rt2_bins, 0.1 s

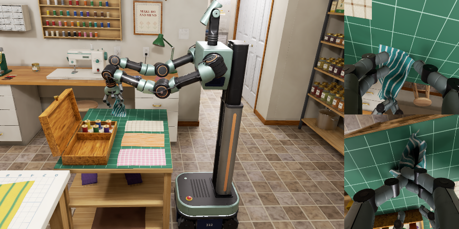R 657 -44 971, -3 18 -98, -99 14 5, 0, tips 0 0 143, 12 7 146, -12 13 145. L 652 76 959, -4 -29 -96, 99 12 -8, 36, tips 0 27 145, 12 -26 147, -12 -26 146. Base. Camera 413 1663 1582, -7 -92 -40, -100 6 3

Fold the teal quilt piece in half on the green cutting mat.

0 128 128 129 128 128 128 255 128 128 128 128 128 128 128 128 128 128 128 129 127 127 128 183 128 128 128 128 128 128 128 128 128 128 128 128
